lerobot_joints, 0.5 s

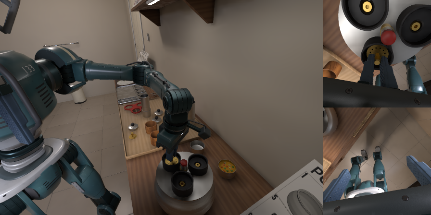R joints 129 47 -96 109 -57 103 -116, 369 -188 1244, 0 0 -100, 0 -100 0, 110. L joints 80 25 -83 78 85 -98 35, 504 122 985, -14 4 -99, -31 -95 0, 13. Torso joints 461. Base. Camera 613 -223 1364, -31 82 -48, 95 31 -8
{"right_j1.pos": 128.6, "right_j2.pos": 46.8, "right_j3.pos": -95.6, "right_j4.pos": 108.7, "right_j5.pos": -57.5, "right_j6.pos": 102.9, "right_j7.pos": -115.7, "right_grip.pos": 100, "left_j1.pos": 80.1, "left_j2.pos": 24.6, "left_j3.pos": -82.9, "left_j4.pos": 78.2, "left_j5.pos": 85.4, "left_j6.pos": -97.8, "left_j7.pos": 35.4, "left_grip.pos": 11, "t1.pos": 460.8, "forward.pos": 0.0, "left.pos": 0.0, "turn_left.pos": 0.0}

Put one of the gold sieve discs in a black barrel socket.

{"right_j1.pos": 128.6, "right_j2.pos": 46.8, "right_j3.pos": -95.6, "right_j4.pos": 108.7, "right_j5.pos": -57.4, "right_j6.pos": 102.9, "right_j7.pos": -115.7, "right_grip.pos": 100, "left_j1.pos": 80.1, "left_j2.pos": 24.5, "left_j3.pos": -83.1, "left_j4.pos": 78.1, "left_j5.pos": 85.2, "left_j6.pos": -97.9, "left_j7.pos": 35.5, "left_grip.pos": 25, "t1.pos": 460.7, "forward.pos": 0.0, "left.pos": 0.0, "turn_left.pos": 0.0}
